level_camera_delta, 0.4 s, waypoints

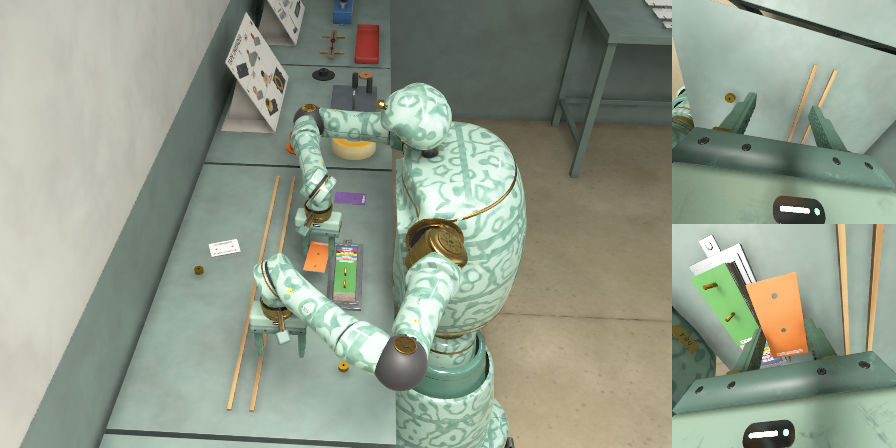R -34 1157 1295, -1 100 0, -99 -1 16, 54. L -103 1090 912, 0 100 0, -100 0 6, 73. Base. Camera 1251, 1 64 77, 100 -1 0

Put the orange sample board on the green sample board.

R521500477500487500490 L500500500 B500500500
